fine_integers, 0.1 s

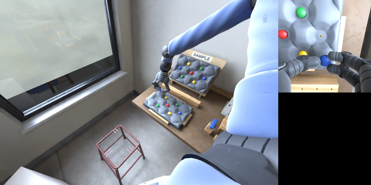R 698 -501 92, 5 1 -100, 93 36 5, 14, tips 0 -20 158, 15 16 160, -15 16 161. Base. Head -25 44. Camera 130 -42 766, 64 -30 -70, -42 -91 0
69798,-50052,9174,17575,25617,482,1422,0,-2045,15778,1517,1641,16001,-1517,1614,16060,0,0,0,-4346,7756

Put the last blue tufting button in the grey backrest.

67217,-46368,9019,17607,25693,515,12,0,-1459,15569,1517,1060,15701,-1517,868,15701,8,-3,-1,-4341,7754
